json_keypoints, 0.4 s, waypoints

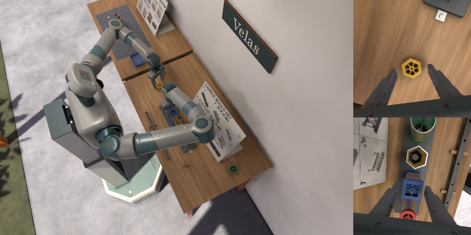R 454 -54 988, 0 0 -100, -100 0 0, 60. L 480 260 893, 0 0 -100, -89 -45 0, 75. Base. Camera 227 -739 2335, 15 43 -89, 89 -44 -6
{"right": {"points": [454.3, -53.9, 1107.6, 494.2, -54.2, 987.5, 414.1, -54.1, 987.6]}, "left": {"points": [480.0, 260.9, 1013.2, 437.8, 239.0, 893.3, 522.1, 281.9, 893.1]}, "base": [0.0, 0.0, 0.000]}

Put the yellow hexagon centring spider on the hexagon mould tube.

{"right": {"points": [448.1, -80.0, 1136.6, 499.1, -79.8, 1016.6, 397.0, -78.8, 1016.6]}, "left": {"points": [480.3, 261.0, 992.8, 455.9, 248.2, 872.9, 504.6, 273.0, 872.7]}, "base": [-0.4, -0.2, 0.000]}
